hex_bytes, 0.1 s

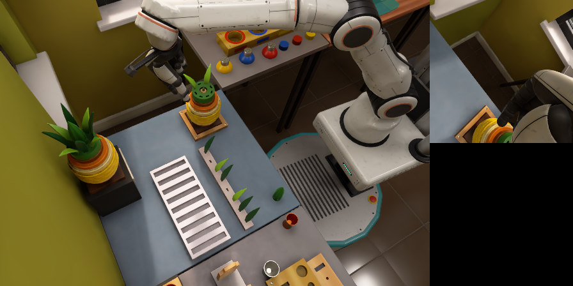R -78 746 573, 42 89 -19, -55 42 72, 23, tips 21 35 177, 21 98 178, 9 62 105, -14 57 94, -31 56 85. Base. Camera 982, 3 88 48, 100 -4 0

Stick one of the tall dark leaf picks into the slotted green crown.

80A7A184F8148678CCD4B800800800800800800800800800800800800800800800800800800
